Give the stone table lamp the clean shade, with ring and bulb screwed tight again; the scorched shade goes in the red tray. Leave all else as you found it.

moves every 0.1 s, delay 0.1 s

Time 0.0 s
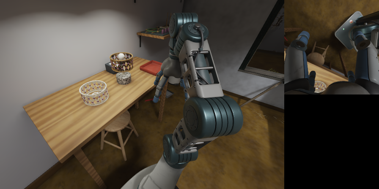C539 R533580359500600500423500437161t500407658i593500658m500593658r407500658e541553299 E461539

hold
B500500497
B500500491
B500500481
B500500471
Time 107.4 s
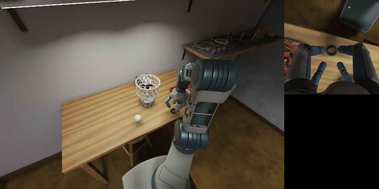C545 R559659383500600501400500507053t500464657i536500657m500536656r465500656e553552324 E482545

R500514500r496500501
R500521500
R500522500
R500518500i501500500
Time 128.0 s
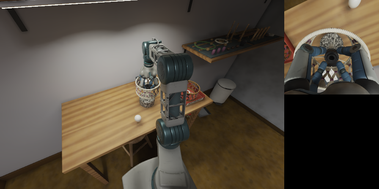C545 R510631406500600500411500545048t500467657i534500657m500534657r466500657e528554337 E482545

R500500500500447500500
R500500500500446500500
R500500500500446500500
R500500500500446500500
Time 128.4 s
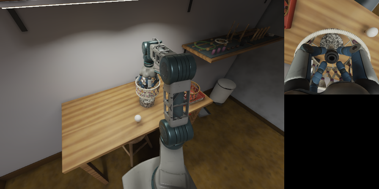C545 R510631406500600500405500468048t500467657i534500657m500534657r466500657e531555338 E482545

R500500500500446500500
R500499500501446500500
R500500500501450500500
R500500500500468500500
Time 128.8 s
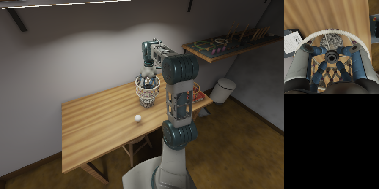C545 R510631406500600500454500411048t500467657i534500657m500534657r466500657e533555338 E482545

R500500500
hold
hold
Rt500504500i496500500m500496500r504500500
R500500500500501500500
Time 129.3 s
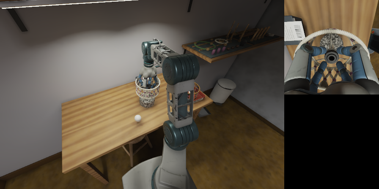C545 R510631406500600500464500407048t500467657i534500657m500534657r466500657e533555338 E482545

R500500500500502500500
R500500500500502500500t500504500i496500500m500496500r504500500
R500500500500502500500i496500500m500496500r504500500
R500500500500506500500t500501500i496500500m500501500
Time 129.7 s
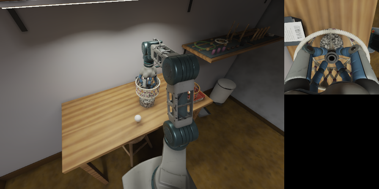C545 R510631406500600500461500408039t500471657i529500657m500529657r471500657e533555338 E482545

R500500500500524500500t500503498i493500497m500493497r507500497
R500500500500543500500t500512495i481500491m500480491r519500491
R500500500500552500500t500520490i470500483m500469483r530500483
R500500500500554500500t500521490i468500482m500468482r532500482
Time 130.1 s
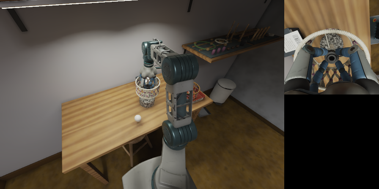C545 R510631406500600500427500432037t500473656i528500657m500528657r472500657e532555338 E482545

R500500500500555500500i468500482m500468482r532500482
R500499500500555500500t500520490i467500481m500468482
R500499500500555500500
R500499500500554500500
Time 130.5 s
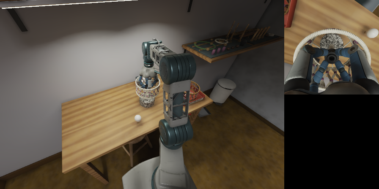C545 R510631406500600500400500505035t500473656i527500657m500527656r473500656e529554337 E482545

R500499500500554500500
R500499500500555500500
R500499500500555500500
R500499500500554500500
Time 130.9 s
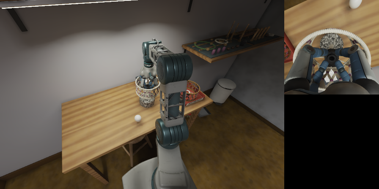C545 R510631406500600500442500581035t500473656i527500657m500527656r473500656e526554336 E482545

R500499500500554500500
R500499500500555500500e496500500
R500499500500555500500
R500499501500554500500
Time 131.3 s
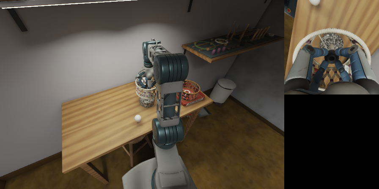C545 R510632406500600500508500600035t500473656i527500657m500527656r473500656e523554336 E482545

R500499500500554500500
R500499500500555500500
R500499500500555500500
R500499500500555500500
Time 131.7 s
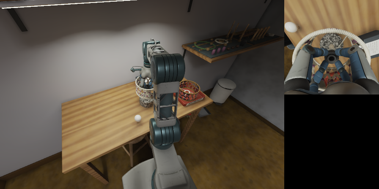C545 R510632406500600500583500556035t500473656i527500657m500527656r473500656e520554336 E482545

R500499500500554500500
R500499500500554500500
R500499500500554500500
R500499500500555500500
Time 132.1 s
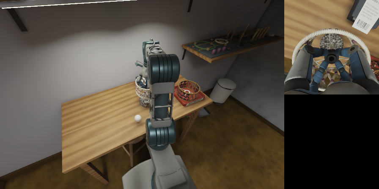C545 R510632406500600500599500490035t500473656i527500657m500527656r473500656e516554335 E482545

R500499500500555500500
R500499500500551500500
R500499500500532500500
R500499500500512500500
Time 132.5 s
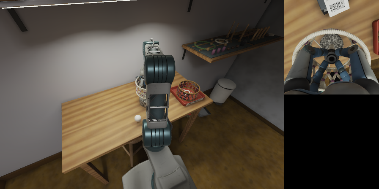C545 R510632406500600500564500423035t500473656i527500657m500527656r473500656e514554335 E482545

hold
hold
R500499500501498500500t500515493i475500487m500475487r525500487
R500499500501497500500t500505498i491500497m500491497r509500497
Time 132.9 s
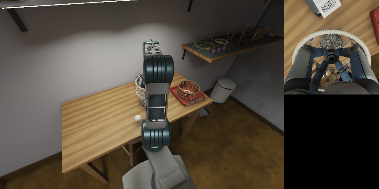C545 R510632406500600500563500422035t500473656i527500657m500527656r473500656e514554335 E482545

R500498500500494500500t500499500i501500500m500501500r499500500
R500498500500488500500t500497500i503500500m500503500r497500500
R500498500500472500500t500497500m500503500r497500500
R501499500500455500500
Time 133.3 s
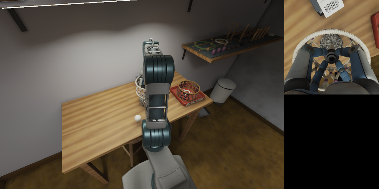C545 R510631406500600500578500438042t500470656i530500657m500531657r470500657e514554335 E482545

R501500500500446500500t500499500i501500500
R500500500500444500500
R500499500500444500500i502500500r499500500
R500500500500445500500t500498501i502500500m500501500r498500500
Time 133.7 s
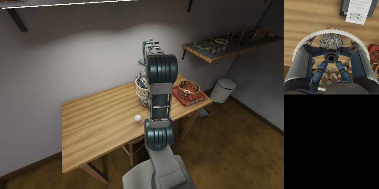C545 R510631406500600501600500503043t500469656i531500657m500531657r469500657e517554335 E482545

R500500500500445500500i502500500m500502500
R500500500500444500500t500498501i502500500r498500500
R500500500499444500500t500498500
R500500500499445500500
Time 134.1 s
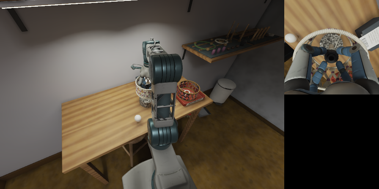C545 R510631406500600501566500575047t500468657i533500657m500533657r467500657e521554336 E482545

R500500500500445500500t500499500e512500502
R500500500500444500500
R501500500500444500500
R500500500500445500500
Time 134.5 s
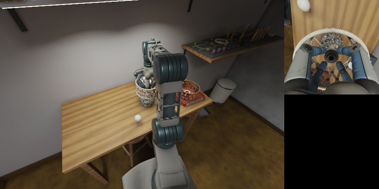C545 R510631406500600500491500600048t500466657i534500657m500533657r466500657e525554337 E482545

R500500500500445500500
R500500500500445500500
R500500500500444500500
R500500500500444500500
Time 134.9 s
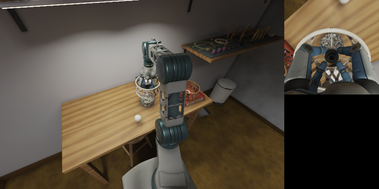C545 R510631406500600500415500553048t500466657i534500657m500533657r466500657e528554337 E482545

R500500500500445500500
R500500500500449500500
R500500500500467500500
R500500500500487500500
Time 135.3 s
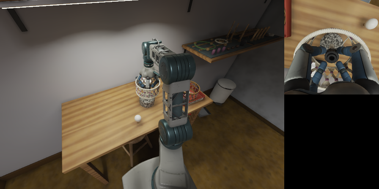C545 R510631406500600500401500488048t500466657i534500657m500533657r466500657e530555338 E482545

hold
hold
hold
hold
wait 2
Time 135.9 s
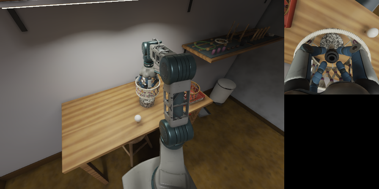C545 R510631406500600500401500486048t500466657i534500657m500533657r466500657e530555338 E482545

hold
R500500500500501500500t500504500i496500500m500496500r504500500
hold
R500500500500502500500t500504500
R500500500500502500500t500504500i496500500m500496500r504500500
R500500500500502500500t500504500i501500500r504500500
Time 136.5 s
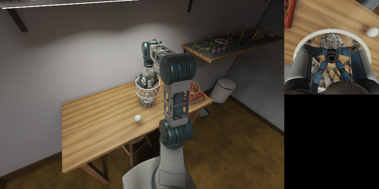C545 R510631406500600500401500488041t500470657i531500657m500530657r470500657e530554338 E482545

R500500500500506500500t500499500m500501500
R500501500500524500500t500507496i488500495m500488495r511500495
R500501500500543500500t500514494i477500490m500477490r521500490
R500501499500553500500t500517492i473500488m500473487r525500487
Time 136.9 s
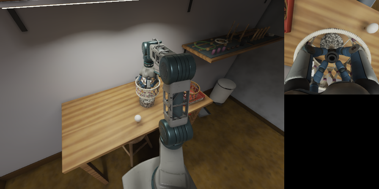C545 R510632406500600500402500522037t500472656i529500656m500528657r473500657e529554337 E482545

R500501499500555500500t500519492i471500486m500471485r527500486
R500501500500556500500t500520490i469500483m500469482r530500482
R500502500500556500500t500521489i468500482m500467481r532500481
R500502500500555500500t500521490r532500482
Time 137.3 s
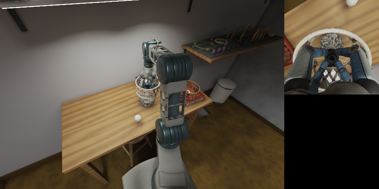C545 R510632406500600501441500580036t500473656i528500656m500527656r473500656e526554337 E482545

R499502500500555500500r531500482
R499502500499555500500
R499503500500555500500
R499503500500555500500
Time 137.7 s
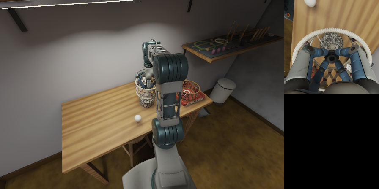C545 R510632406500600500517500599036t500473656i528500656m500527656r474500656e522554336 E482545

R500503501500555500500
R500504501499555500500
R500504501500554500500
R500504501500547500500
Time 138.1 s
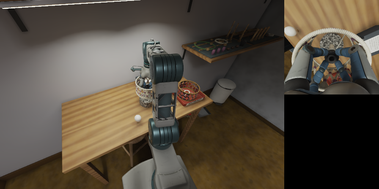C545 R510632406500600500583500556036t500473656i528500656m500527656r474500656e519554336 E482545

R500504501500537500500
R500505501500528500500
R500505501500521500500
R500505501500518500500
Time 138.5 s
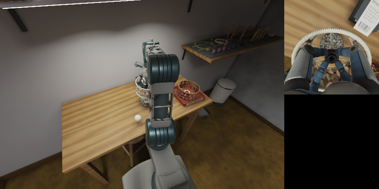C545 R510632406500600501600500508036t500473656i528500656m500527656r474500656e517554336 E482545

R500505501499518500500
R500505501499518500500
R500505501500517500500
R500505501500517500500
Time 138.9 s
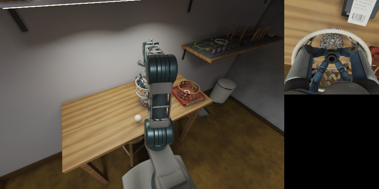C545 R510632406500600500598500479036t500473656i528500656m500527656r474500656e515554336 E482545

R500505501500518500500
R500505501500518500500
R500505501500517500500
R501505501499517501500
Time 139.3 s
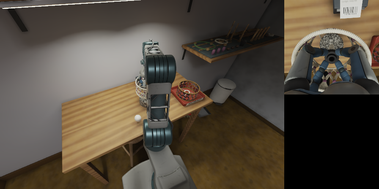C545 R510632406500600501589500455036t500473656i528500656m500527656r474500656e514554335 E482545

R501505501499517501500
R500500501500499500500
hold
R500501501
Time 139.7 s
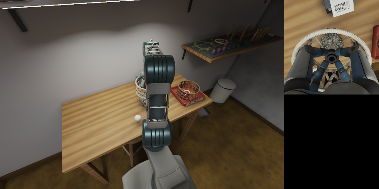C545 R510632406500600500586500449036t500473656i528500656m500527656r474500656e514554335 E482545

hold
R500501501500499500500
Rt500517492i472500485m500471484r527500485
R500500501t500507497i488500495m500487495r512500495
Rt500499500i501500500m500501500r499500500
R500499501t500497500i503500500m500503500r497500500
R500498501t500496500i505500500m500505500r496500500
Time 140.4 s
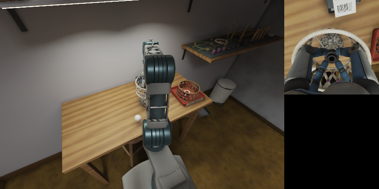C545 R510632406500600500587500450041t500470656i530500656m500530657r470500657e514554335 E482545

R500489500t500491500i509500500m500509500r490500500
R500478499500499500500t500491501i508500501m500509500r489500500
R499467495500491500500m500507501r492500501
R496459489500479500500t500497501
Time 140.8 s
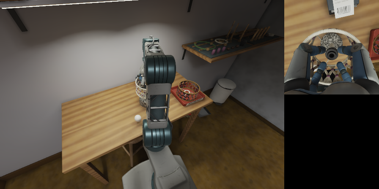C545 R510621405500600501591500458059t500461657i538500657m500539657r461500657e515553333 E482545

R492467477500464500500
R488483465499451500500i501500500
R486495459499444500500
R487500460499442500500
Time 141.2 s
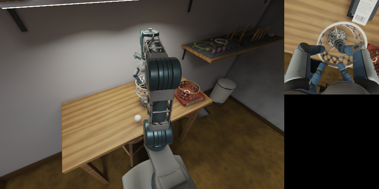C545 R505614393500600501598500518060t500461657i539500657m500540658r460500657e516550321 E482545

R488503462499442500500
R488504464499442500500
R488504465499442500500
R488505466499442500500
